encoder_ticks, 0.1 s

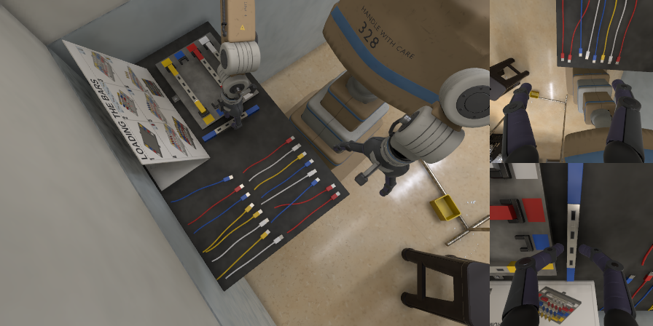R joints 107 17 -124 84 -61 11 76, 470 -212 40, 9 -1 -100, 15 99 0, 23, tips 0 -20 146, 0 20 147. L joints 139 17 -115 102 -71 41 -98, 373 168 250, 0 0 -100, 0 -100 0, 126, tips 0 75 146, 0 -74 147. Torso joints 436. Base. Camera 675 87 860, -17 -18 -97, -75 66 0
3261,2242,643,3006,1356,2178,2916,23,0,-20,146,0,20,147,3632,2236,734,3208,1245,2519,937,126,0,75,146,0,-74,147,436,0,0,2048

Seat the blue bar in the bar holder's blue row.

3245,2236,626,3003,1380,2164,2924,24,0,-21,146,0,19,146,3631,2236,734,3208,1245,2519,937,126,0,75,146,0,-74,147,437,0,0,2048
